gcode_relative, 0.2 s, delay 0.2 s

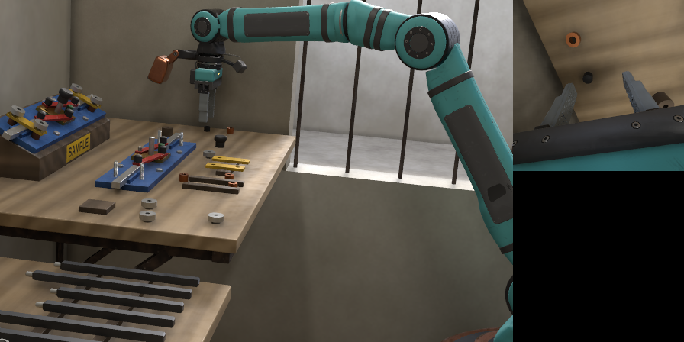R 910 -196 45, 0 0 -100, -10 99 0, 66. Camera 250 1839 447, 24 -94 -24, -96 -26 7

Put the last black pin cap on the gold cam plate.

G91 G1 X-0.2 Y0.9 Z-8.5 A0.0 B0.1 C0.5 S65.8
